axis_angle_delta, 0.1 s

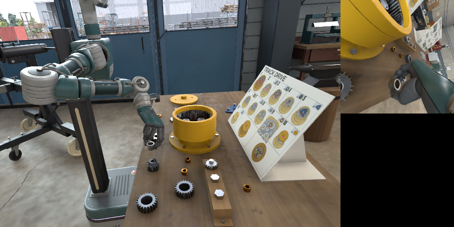R 282 -501 49, -30 -28 -91, 69 -72 0, 23, tips 16 28 124, 24 67 125, 6 65 125, -10 40 61, -21 40 55. Base. Camera 294 -1157 453, 10 91 -40, 99 -13 -6

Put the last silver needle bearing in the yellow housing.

position: 2.9 1.1 4.0; rotation: -0.22 0.82 0.53 0.2; gripper: 0.8; thumb: 0.1 1.5 -0.4; index: -0.1 -0.8 -0.2; middle: 0.0 -0.8 -0.3; ring: 0.0 0.0 -0.3; little: 0.0 0.0 -0.2
base: 0.0 0.0 0.0
